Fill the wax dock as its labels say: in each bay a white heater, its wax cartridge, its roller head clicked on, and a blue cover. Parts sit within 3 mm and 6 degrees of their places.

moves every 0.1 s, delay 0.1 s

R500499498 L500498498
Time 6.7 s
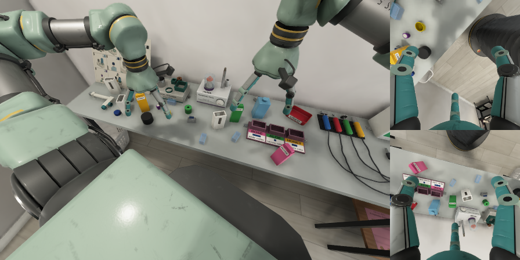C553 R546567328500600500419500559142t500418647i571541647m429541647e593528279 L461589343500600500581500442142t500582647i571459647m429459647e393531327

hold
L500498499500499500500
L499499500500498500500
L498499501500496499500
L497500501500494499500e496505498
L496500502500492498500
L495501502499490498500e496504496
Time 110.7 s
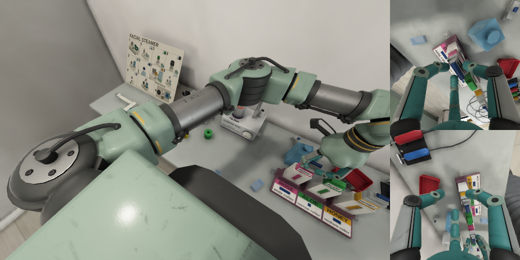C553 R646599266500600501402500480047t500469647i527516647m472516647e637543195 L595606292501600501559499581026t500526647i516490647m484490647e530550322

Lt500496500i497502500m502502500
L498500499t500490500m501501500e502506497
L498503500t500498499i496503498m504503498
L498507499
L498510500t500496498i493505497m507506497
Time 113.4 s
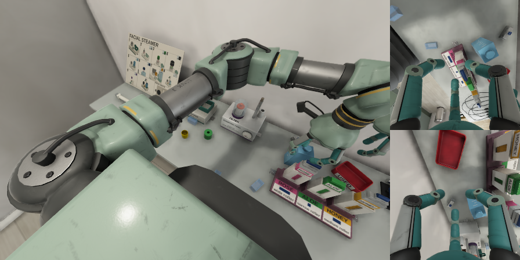C553 R638604315505600501402505480047t500469647i527516647m472516647e627545244 L580595303500600500545500589054t500535647i530483647m470483647e517545335

R465531552501500497500 L443497540500484500500e449510537
R464537546501500497500 L444500540500484501500e446511534
R465544538501500497500 L444505539500484501500e444509531
R470548531 L444508539500484501500
R479545521501500498500 L444512539500484500500
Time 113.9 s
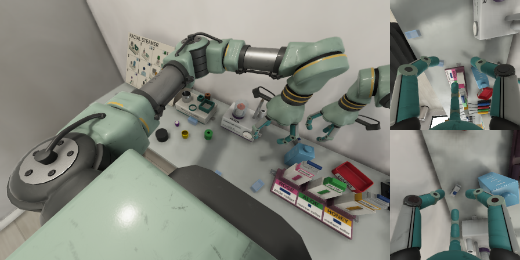C553 R625620335509600501402509480047t500469647i527516647m472516647e614555263 L557596320500600500523500597070t500543647i537479647m463478647e494548350

R487538512501500498500 L445515539500484500500
R494526504 L446519538500484500500
R497515500 L447521537500484501500
R499506498 L448525536500484501500
R499501498501500500500 L450527536500485501500
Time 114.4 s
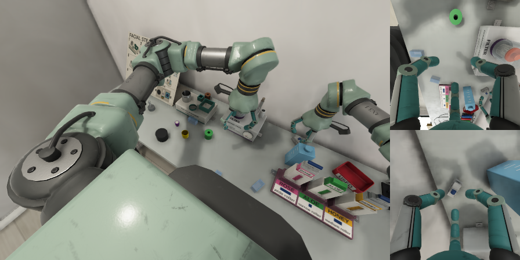C553 R622631338510599502403510480047t500469647i527516647m472516647e609562267 L534604337500600500499500600070t500543647i537479647m463478647e468555356

L450530535500484500500
L451532535500484500500
L452534534501484500500
L453535534501484500500
L453535533501485500500
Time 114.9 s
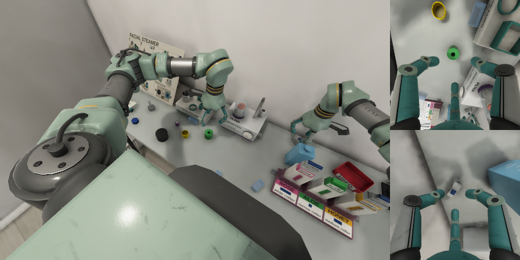C553 R622632338510599502403511480047t500469647i527516647m472516647e610562266 L512620354501600500474500596070t500543647i537479647m463478647e444563355

L454534533500485500500
L458531530500486501500
L463527526500488501500
L473519518501492500500
L482512512501495500500
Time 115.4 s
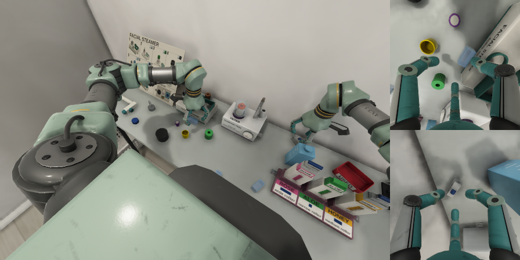C553 R622632338510599502403511480047t500469647i527516647m472516647e610562266 L497631365500600499458501591070t500543647i537479647m463478647e429568350

L491505505
L496502502
hold
hold
hold
L500498498
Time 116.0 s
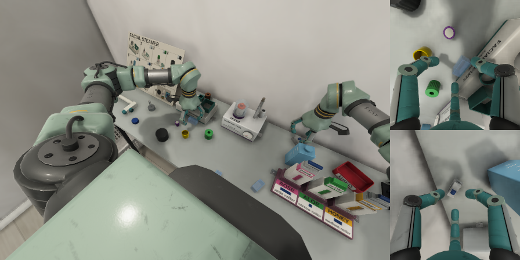C553 R622632338510599502403511480047t500469647i527516647m472516647e610562266 L495633367500600500456500590070t500543647i537479647m463478647e427568349

hold
R501499497
R501499496
hold
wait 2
R500505497
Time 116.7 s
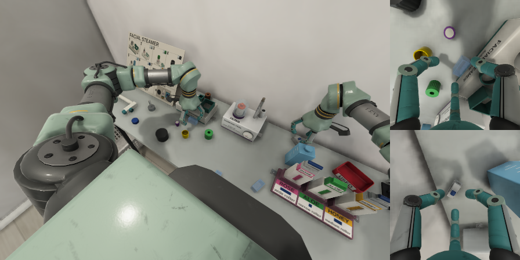C553 R623632338510599502403511480047t500469647i527516647m472516647e610562266 L495633367500600500456500590070t500543647i537479647m463478647e427568349

R500512497
R500520497
R500523498
R500523498
R500520498t500505500i496498500m504498500
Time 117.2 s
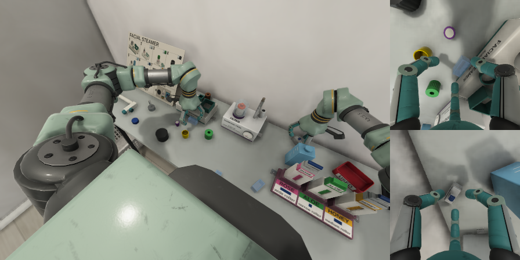C553 R623641337510599502403510480047t500469647i527516647m473516647e609567267 L495633367500600500456500590070t500543647i537479647m463478647e427568349

R500514498t500513500i489494500m511494500
R500509498
R500504498t500504498i495497498m505497498
Rt500510494i488492493m512492493
Rt500518490i480486487m520486487
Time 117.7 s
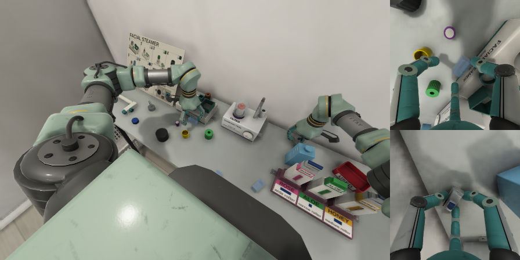C553 R623644338510599502403511480030t500476646i519512646m481513646e607570267 L495633367500600500456500590070t500543647i537479647m463478647e427568349

Rt500522489i477485486m522485486
Ri480485488m520485488
Rt500521490i482485488m517486489
Ri485486489
hold
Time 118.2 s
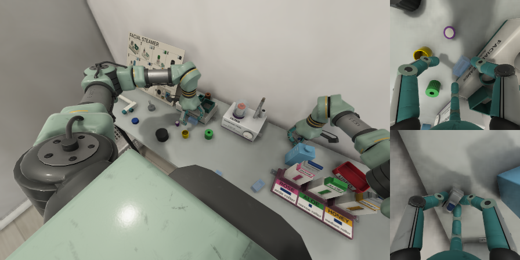C553 R623644338510599502403511480019t500477646i509512643m491512642e607570267 L495633367500600500456500590070t500543647i537479647m463478647e427568349

R500495498
R500489498
R500476497500498500500
R500462496500495500500
R501448492500490500500
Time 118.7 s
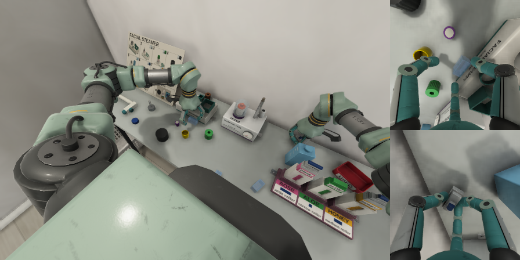C553 R623638337510599502403511478017t500477646i507512642m493512642e609566266 L495633367500600500456500590070t500543647i537479647m463478647e427568349

R503441487500486501500
R505438480500484501500
R506439473500484501500
R506444464499484501500
R504450456499483501500
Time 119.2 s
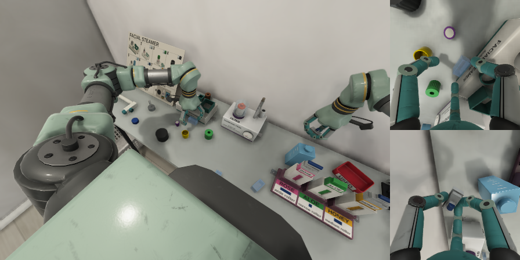C553 R625612328509600504411510456017t500477646i507512642m493512642e621550256 L495633367500600500456500590070t500543647i537479647m463478647e427568349

R500458449499483501500
R495467443499483501500
R490477439499483501500
R487486436499483501500e522495446
R484493435499483501500e519501446
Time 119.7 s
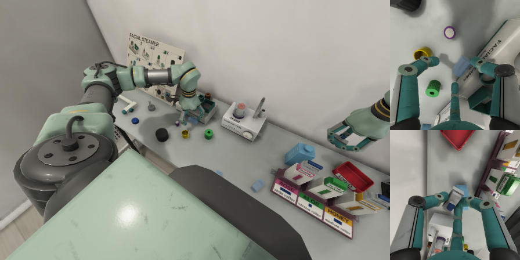C553 R622601307507600506423509437017t500477646i507512642m493512642e632542234 L495633367500600500456500590070t500543647i537479647m463478647e427568349

R482498436499484501500
R481503439499484501500
R482506445499486501500
R486510456499488501500
R491513471499492501500
